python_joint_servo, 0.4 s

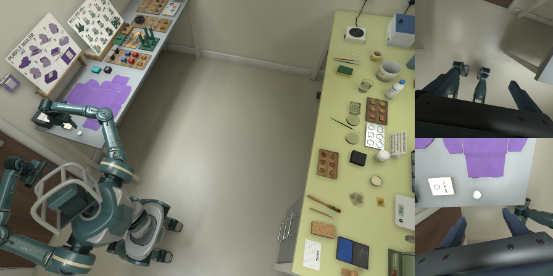R joints 105 56 -86 72 -87 108 -83, 513 -410 978, 1 0 -100, -99 -16 -1, 76. L joints 117 0 -87 74 -65 99 -103, 410 -76 1028, 0 0 -100, 0 -100 0, 110. Torso joints 265. Base. Camera -614 40 2184, 21 -43 -88, -95 -29 -8
right.servo_j([1.831, 0.974, -1.496, 1.255, -1.521, 1.887, -1.440])
right.gripper.move(0.076)
left.servo_j([2.034, -0.004, -1.522, 1.296, -1.133, 1.732, -1.792])
left.gripper.move(0.110)
torso.move(0.265)
base.move(0.000, 0.000, 0.000)

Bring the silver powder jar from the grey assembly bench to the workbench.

right.servo_j([1.706, 0.932, -1.521, 1.148, -1.568, 1.741, -1.524])
right.gripper.move(0.037)
left.servo_j([2.034, -0.003, -1.522, 1.297, -1.133, 1.731, -1.792])
